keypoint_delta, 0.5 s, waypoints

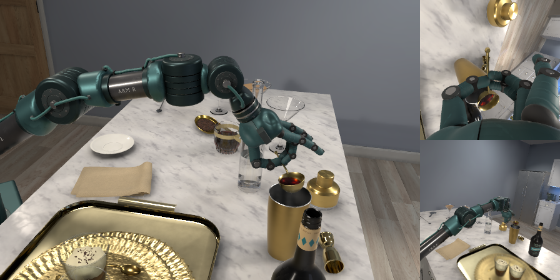R 181 443 746, 58 81 1, 80 -58 12, 0, tips 0 -10 129, 35 80 144, 12 5 131, -12 4 131, -35 80 144. Camera 645, 1 46 89, 100 -3 0

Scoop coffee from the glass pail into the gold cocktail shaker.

R500500500t500504496i500513493m500499500r500498498l500514492
